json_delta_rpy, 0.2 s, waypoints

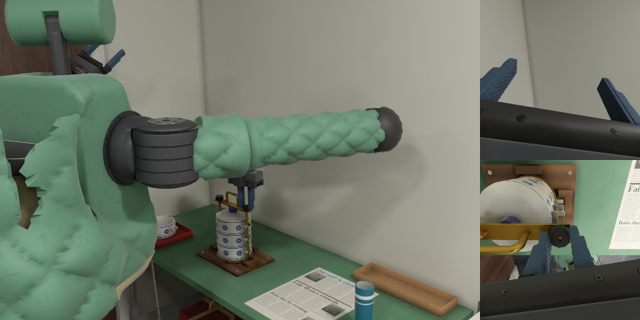R 692 -103 218, 1 0 -100, -17 -98 0, 26. L 655 376 730, 71 -36 60, -20 -93 -32, 110. Camera -752 -838 819, 85 45 -27, 45 -89 -3

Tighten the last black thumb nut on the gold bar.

{"right": {"position": {"x": -0.2, "y": -0.1, "z": -0.6}, "rotation": {"roll": -0.1, "pitch": 0.0, "yaw": -26.4}, "grip": 0.00}, "left": {"position": {"x": 0.5, "y": 0.4, "z": 1.1}, "rotation": {"roll": 0.1, "pitch": 0.0, "yaw": 0.0}}}
